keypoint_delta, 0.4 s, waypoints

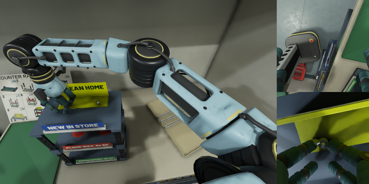R -280 373 304, 0 100 0, 99 0 -11, 15, tips 19 -16 131, 19 15 131, -19 16 131, -19 -16 131. L -486 455 -56, 8 100 4, -38 0 93, 112, tips 19 66 131, 19 -66 131, -19 -66 131, -19 66 131. Base. Head -32 44. Camera 1576, 0 70 72, 100 0 0

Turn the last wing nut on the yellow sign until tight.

R507491500505500488494500512t502499499i500498499m500501500r500499500 L500500500t500500500i500500500m500499500r500500500 B500500500
